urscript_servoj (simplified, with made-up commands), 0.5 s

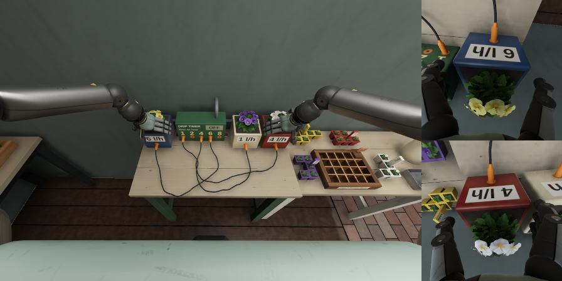R joints 82 53 -103 88 -51 -16 31, 645 -348 982, 38 0 -92, 1 100 0, 126, tips 0 -79 142, 23 80 143, 0 82 142, -23 80 143. L joints 93 43 -120 89 -46 -13 44, 650 289 980, 38 -1 -93, 0 100 -1, 126, tips 0 87 138, 23 -86 139, 0 -86 139, -23 -86 139. Torso joints 891. Base. Head 0 54. Camera 130 0 1608, 58 0 -81, 0 -100 0
right: servoj([1.4398, 0.9267, -1.8054, 1.5310, -0.8910, -0.2856, 0.5483])
right: rq_move(0)
right: set_thumb([0.000, -0.079, 0.142])
right: set_index([0.023, 0.080, 0.143])
right: set_middle([0.000, 0.082, 0.142])
right: set_ring([-0.023, 0.080, 0.143])
left: servoj([1.6222, 0.7587, -2.0979, 1.5554, -0.7994, -0.2282, 0.7698])
left: rq_move(0)
left: set_thumb([0.000, 0.087, 0.138])
left: set_index([0.023, -0.086, 0.139])
left: set_middle([0.000, -0.086, 0.139])
left: set_ring([-0.023, -0.086, 0.139])
set_torso([0.891])
set_base([0.000, 0.000, 0.0000])
set_head([0.0017, 0.9431])

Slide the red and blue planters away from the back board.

right: servoj([1.4116, 0.8999, -1.8090, 1.4800, -0.8577, -0.2793, 0.5262])
right: set_thumb([0.000, -0.085, 0.140])
right: set_index([0.023, 0.082, 0.142])
right: set_ring([-0.023, 0.082, 0.142])
left: servoj([1.5855, 0.7347, -2.0982, 1.5054, -0.7691, -0.2245, 0.7503])
left: set_thumb([0.000, 0.088, 0.137])
left: set_middle([0.000, -0.086, 0.140])
set_base([0.000, 0.000, -0.0001])
set_head([-0.0003, 0.9428])
